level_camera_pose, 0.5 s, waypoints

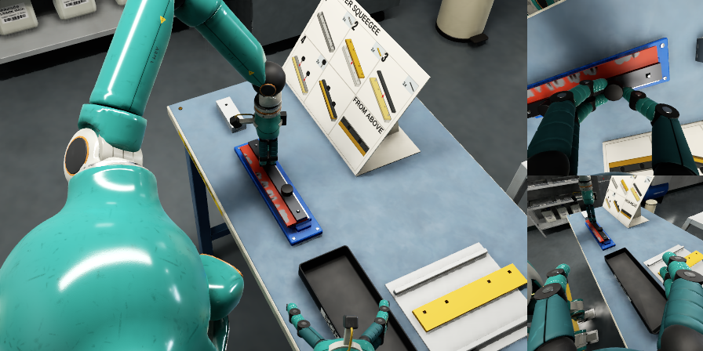R 125 877 434, 4 45 89, 100 -2 -4, 126, tips 0 -75 146, 12 74 147, -12 74 147. L 12 1048 926, -1 100 1, -8 -1 100, 18, tips 0 18 145, 12 -19 147, -12 -17 146. Base. Camera 1120, 0 77 63, 100 -1 0
R531719359504545589600498496126t500500500i500500500m500500500 L503762482499600501492499600018t500500500i500500500m500500500 B500500500

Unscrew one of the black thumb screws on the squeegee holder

L502762482499600501409499541004t500488495i500509497m500508497
